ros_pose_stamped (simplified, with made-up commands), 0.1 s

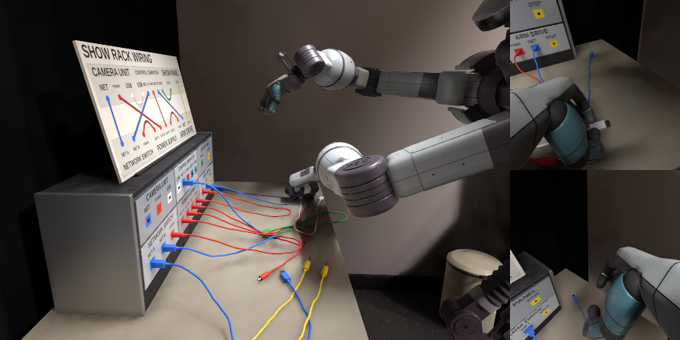R 777 -348 1134, 45 17 -88, 35 -94 0, 21, tips 24 29 134, 25 87 135, 9 54 93. L 633 -353 798, -1 -37 -93, -100 3 0, 2, tips 25 -41 133, 27 -72 135, 9 -54 81. Base. Camera 698 960 1275, 8 -96 -26, -100 -8 -1
right_pose: {position: {x: 0.7771, y: -0.3483, z: 1.1336}, orientation: {x: -0.953, y: -0.173, z: -0.246, w: 0.043}}
right_gripper: {position: 0.0213}
right_thumb: {thumb_x: 0.0242, thumb_y: 0.0289, thumb_z: 0.1336}
right_index: {index_x: 0.0251, index_y: 0.0871, index_z: 0.1352}
right_middle: {middle_x: 0.0087, middle_y: 0.0541, middle_z: 0.0929}
left_pose: {position: {x: 0.6331, y: -0.3530, z: 0.7982}, orientation: {x: 0.685, y: -0.704, z: 0.130, w: 0.135}}
left_gripper: {position: 0.0019}
left_thumb: {thumb_x: 0.0253, thumb_y: -0.0408, thumb_z: 0.1325}
left_index: {index_x: 0.0271, index_y: -0.0717, index_z: 0.1352}
left_middle: {middle_x: 0.0087, middle_y: -0.0544, middle_z: 0.0815}
base: {forward: 0.0000, left: 0.0000, turn_left: 0.000}

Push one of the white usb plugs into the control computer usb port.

right_pose: {position: {x: 0.7779, y: -0.3487, z: 1.1331}, orientation: {x: -0.953, y: -0.173, z: -0.246, w: 0.043}}
right_gripper: {position: 0.0215}
right_thumb: {thumb_x: 0.0242, thumb_y: 0.0287, thumb_z: 0.1336}
right_index: {index_x: 0.0251, index_y: 0.0877, index_z: 0.1351}
right_middle: {middle_x: 0.0087, middle_y: 0.0541, middle_z: 0.0930}
left_pose: {position: {x: 0.6337, y: -0.3523, z: 0.8122}, orientation: {x: 0.685, y: -0.704, z: 0.129, w: 0.136}}
left_gripper: {position: 0.0000}
left_thumb: {thumb_x: 0.0266, thumb_y: -0.0599, thumb_z: 0.1236}
left_index: {index_x: 0.0311, index_y: -0.0532, index_z: 0.1243}
left_middle: {middle_x: 0.0087, middle_y: -0.0545, middle_z: 0.0790}
base: {forward: 0.0001, left: 0.0000, turn_left: 0.000}
